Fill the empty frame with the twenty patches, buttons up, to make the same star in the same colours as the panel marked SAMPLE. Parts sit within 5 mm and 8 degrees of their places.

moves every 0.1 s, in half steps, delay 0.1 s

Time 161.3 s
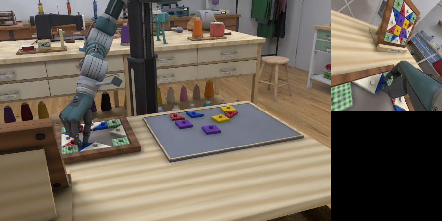C522 R431608460500600500451500413002t515534624i516558625m506545563r489543556l478542551e429550563

Rt500498500i500502500
R501496503t501498500i500503500
R501492503i500502500
R501486503t500498500i499501500m500500502r500499502l500499501
R501482503i499501500m500497504r501496504l501498505
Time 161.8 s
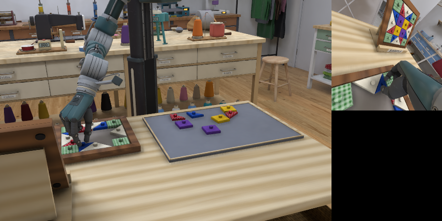C522 R431607459500600500451500413007t515531625i516562625m506545563r489543556l478542551e429550563

R505478504500498500500i499501500m500499505r500499505l500499503
R520478513500490500500m500498505r500499503l501498505
R544480524500482500500m500500507r500501504l501499504
R578486541500468500500
R606488553500456500500m500501504r500501503e484498532
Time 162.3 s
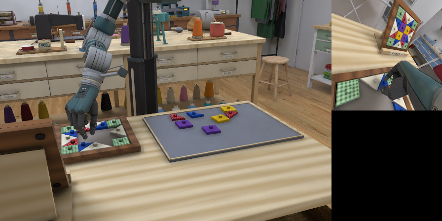C522 R438602463500600500459500409008t515530625i515563625m507543571r490541562l479539558e428550565

R618494560500452500500r500500502l500500502e484496528
R622496560500450500500
R622500560500450500500r500499501
R622500560500450500500r500499501
R624500561500450500500
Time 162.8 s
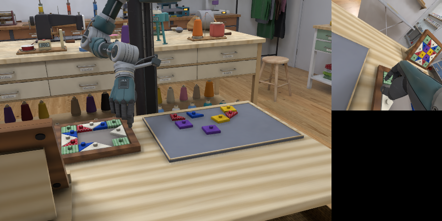C522 R469600478500600500503500400008t515530625i515563625m507543574r490541565l478539560e425550572

R622500560500450500500
R622500560500450500500
R622500560500450500500
R620500559500450500500
R620500559501450498500
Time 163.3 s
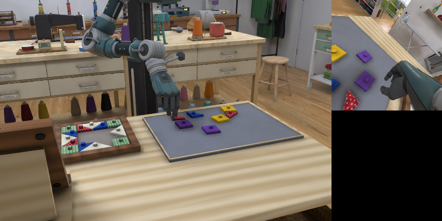C522 R502600493499600499547500412008t515530625i515563625m507543574r490540566l478539560e427550570

R620500559501450498500
R619500558500450500500
R619502558500450500500
R617504558500452500500
R607506551501456498500
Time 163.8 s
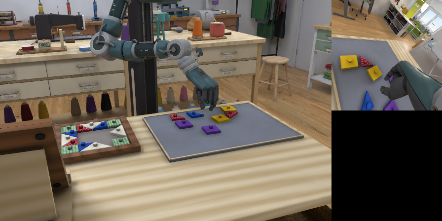C522 R533601509499600500582500442008t515530625i515563625m507543574r490540566l478539560e437552559

R592508545501462498500
R568510534501472498500
R549508523500480500500
R527508514500488500500
R512506507
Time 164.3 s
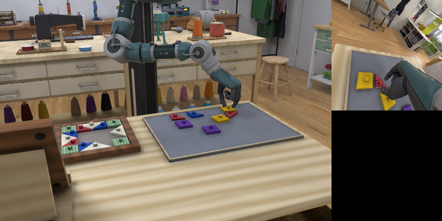C522 R553603518500600500594500467008t515530625i515563625m507543574r490540566l479539560e451554551

R503504503
R501502503
hold
R499500502
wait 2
R502504501
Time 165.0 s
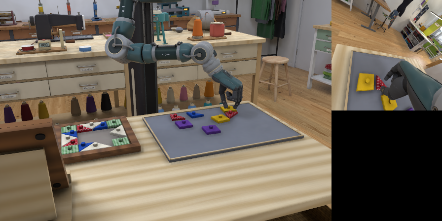C522 R554604519500600500595500468008t515530625i515563625m507543574r490540566l478539560e453554551

R503510499
R502514501
R500514500
R499510502
R501506503
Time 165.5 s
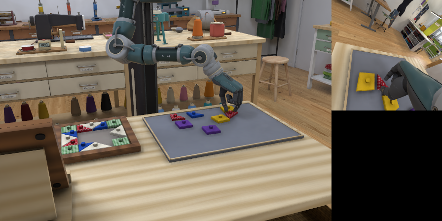C522 R554607518500600500595500468008t515530625i515563625m507543574r490540566l478539560e453554551

hold
R499502502
hold
hold
R499500502t500504500i500498500
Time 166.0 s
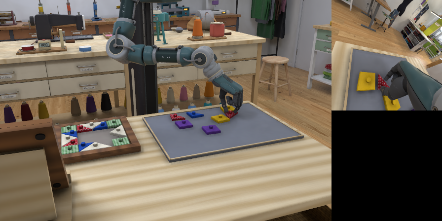C522 R554608518500600500595500468008t515530625i515563625m507543574r490540566l479539560e454554551

R499502502t500506500i501495500
R501504503t500506500
R501504503t500506500i501495500
Rt500504499i500497499
Rt501508497i501493497m500500499r500500499l500500498
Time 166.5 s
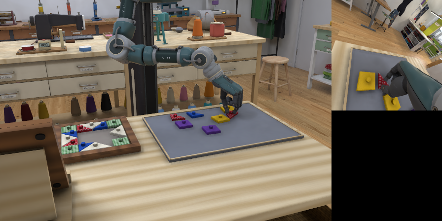C522 R554609518500600500595500468002t515534625i516560626m507543574r490540566l478539560e454554552

Rt501509497i501492497m500500497r500500497
Rt501508497i501493498l501500497
R498498504m500500497r500500497
R498492504m500500497r500501498l501501498
R500482504
R498472499
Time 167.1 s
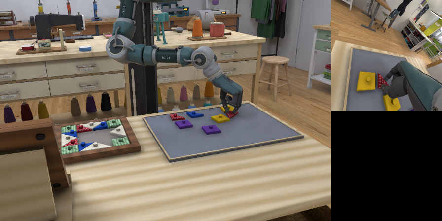C522 R554608518500600500595500468001t515535624i516559625m507544570r490541562l479540556e453554551

R486470483500506500500t501509497i502491497m500500498r500500498l500500498
R471470461500514500500t501511497i502490497r500501498
R449474436500526500500t501512496i502489496m500501498r500501497l500500498
R432478416500534500500
R419488410500538500500t501514495i502487495m500500497r499501498l500501498
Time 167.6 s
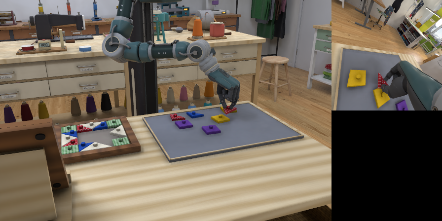C522 R548601510500600500591500458001t515536624i516559625m507544567r490542559l479540554e449552549

R415492410500540500500
R411496420500540500500
R408496425498540499500m500501498r500501498l500501499
R405498432498538499500
R403498438500538500500
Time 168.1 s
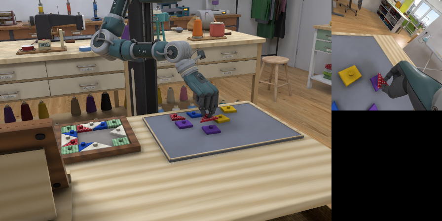C522 R525600486500600500570500428000t515536624i516558625m507544564r490543557l478541552e439549550

R400498445499540502500
R397498451499540502500
R394498458500540500500
R389498465500540500500
R385500474499540502500
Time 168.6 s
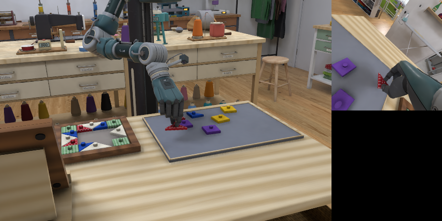C522 R498599471501600501539500408001t515536624i516558625m507545563r490543556l478542551e431547554

R382500479499540502500
R380500485500538500500
R380502489500538500500
R389506495499534502500
R403508501499530502500
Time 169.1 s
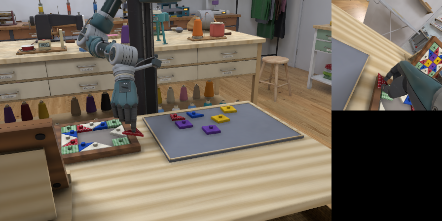C522 R466600465501600501504501400001t515536624i516558625m507545563r490543556l478542551e424546562

R426508505499524502500
R448508504500516500500
R472508503500508500500
R488506503499504502500
hold
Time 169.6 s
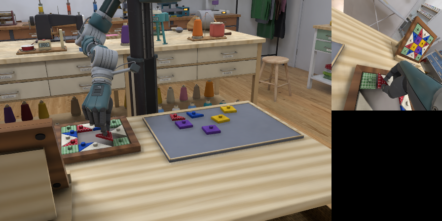C522 R447602465501600500485500401001t515536624i516558625m507545563r490543556l478542551e422546567

R502502501
hold
hold
hold
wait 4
R500502504500496500500
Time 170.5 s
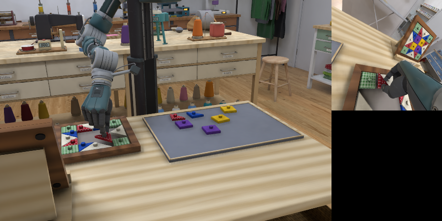C522 R447603465500600500484500401001t515536624i516558625m507545563r490543556l478542551e422547567

R498506505500492500500
R498510505
R499512502
R504512500500498500500
R506510496
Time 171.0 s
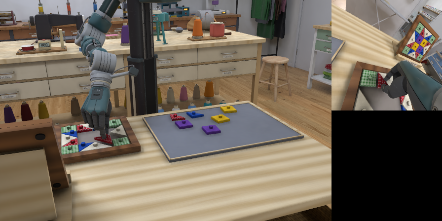C522 R446605466500600500488500401001t515536624i516558625m507545563r490543556l478542551e421546567

R507504494
R505502493
R503504497
R502506501t502515495
hold
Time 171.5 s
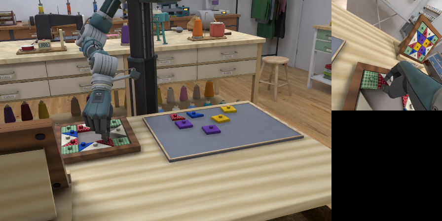C522 R448607464500600500489500401001t515536624i517558625m507545563r490543556l478542551e422547566

R502502501
hold
hold
Rt502511497i501491497
R502498501t501504499i500497499
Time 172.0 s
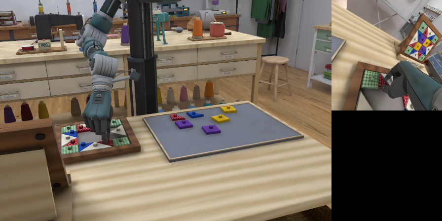C522 R448608464500600500489500401001t515536624i517558625m507545563r490543556l478542551e423547566

R502496501t500499500i500501500
Rt500499500
R501496503t500498500i500502500
R501496503t500498500i500502500
R501492503i500502500
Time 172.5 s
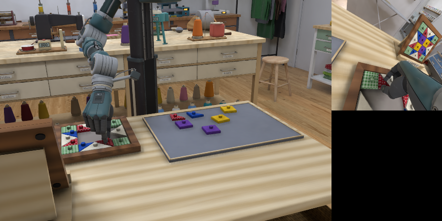C522 R448607464500600500489500401005t515533624i516560625m507545563r490543556l478542551e423547566

R501488503t500498500m500499503r500498502l500499502
R499482502i499501500m500500504r500499503l500499503
R502480505i499501500m499499508r500498507l501498505
R519480517500496500500i499501500m499500505r500500504l500499503
R540482533500490500500m500501504r500499503l501498503
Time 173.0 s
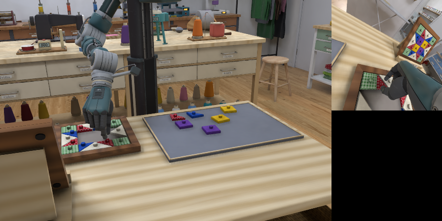C522 R448603465500600500489500401007t515531624i516563625m506544569r490541561l478540555e422546566

R568486554500480500500m500500502r500500502l501499503
R590490568500474500500m500500502
R602496577500472500500m500500502r500500502e500506530
R603498578500472500500t500499500m500500502r500500502l500500501
R603500580500470500500
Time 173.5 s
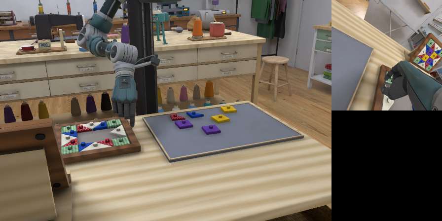C522 R469601480500600500509500400008t515531624i515563625m506544572r490541564l479539559e421548573

R603500580500470500500r500499501
R603502580502470501500m500499501
R603502578502470501500
R603504578501472498500
R600504576501472498500
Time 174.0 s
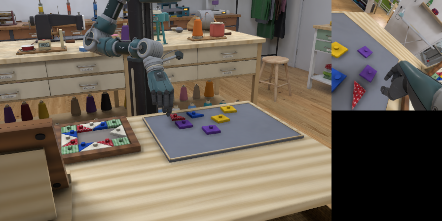C522 R497601501499600500536500407008t515530624i515563625m506543574r490540566l479539559e426551579

R592506569500474500500
R579510559500478500500
R559510545500484500500
R540510533500488500500
R522508519
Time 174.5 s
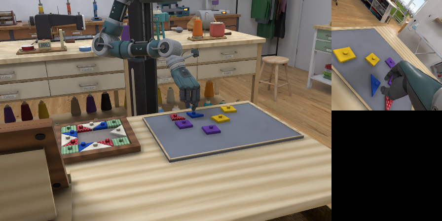C522 R518603517499600500554500416008t515530624i515563625m507543574r490540566l479539559e434556581

R509506508501498498500
R503504503
R501504503
hold
R499500502
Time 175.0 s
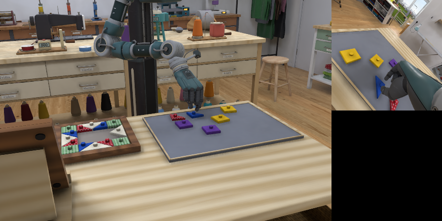C522 R520604518500600500555500417008t515530624i515563625m506543574r490540566l479539559e436556582

hold
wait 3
R502504501
R502510501e495498491
R502512501e495498491
R500512500e499500497
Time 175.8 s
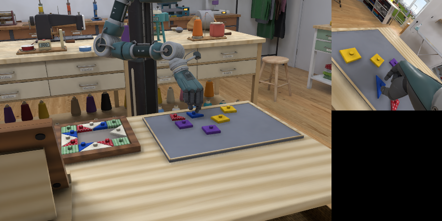C522 R520606518500600500555500417008t515530624i515563625m507543574r490540566l479539559e436556581

R501510503
R501508503
hold
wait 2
R499500502t500505500i500496500
R499502502
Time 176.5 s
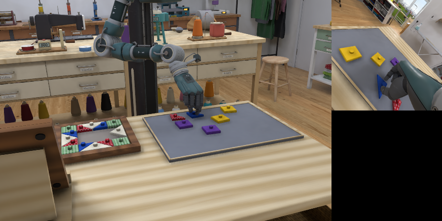C522 R520608518500600500555500417008t515530624i515563625m507543574r490540566l479539559e436556581

R499504502t500505500i500496500
R501506503t500505500i500495500
Rt500503499i500498499
Rt501508497i501493497m500500498r500500499l500500499
R500508500t502513495i502488495m500500497r500500497l501500497
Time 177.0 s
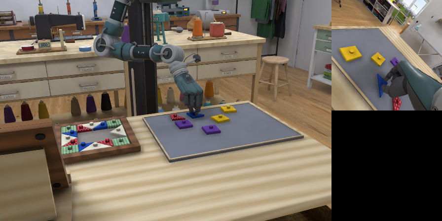C522 R520608518500600500555500417002t514534625i516559626m506543574r490540566l479539559e436556582

R500506500t502514495i502486495m500500497
R501500503m500500497r500500497l501501497
R501492503m500500497r500500497l501501497
R501482503m500500497
R498474499m500500497r500500497l500500498
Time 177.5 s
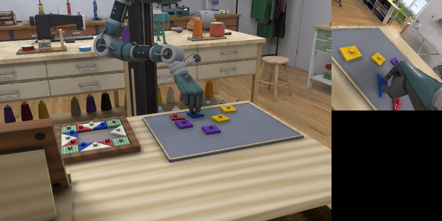C522 R520608518500600500555500417000t515536624i516558625m507544570r490540562l479540555e436556581

R488472482
R476472459i502488496m500500497r500501497l500500498
R459474430500502500500
R441478411m500500497l500501498
R428484405500502500500
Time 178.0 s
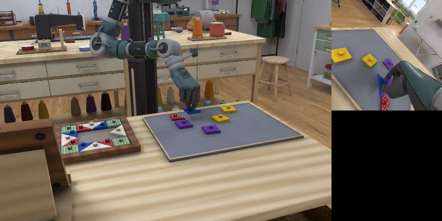C522 R515601509500600500555500416000t515536624i516558625m507544566r490541558l479540552e432554575

R420490413500504500500m500501498r500501499l500501499
R415494424
R410496432498504499500
R403498438498504499500r499501499l500501500
R397500446498504499500
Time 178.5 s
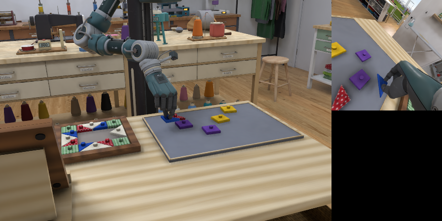C522 R493599486500600500552500415001t515536624i516558625m507545563r490542557l478541551e420544563

R392500457
R390502467499504502500
R397504477499504502500
R408508486
R429508493500502500500
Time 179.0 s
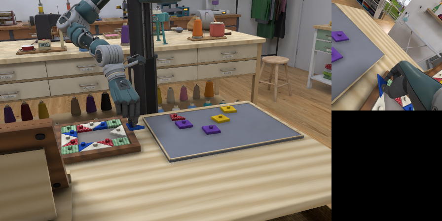C522 R464600475500600500549500413001t515536624i516558625m507545563r490542556l478542551e407531561

R449508497
R472506499e489484495
R488506501e495490496
R499506502e500498496
Re502500496
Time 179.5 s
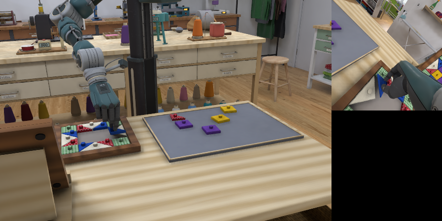C522 R451602474500600500549500413001t515536624i516558625m507545563r490542556l478542551e402525562

hold
R501500503
hold
hold
hold
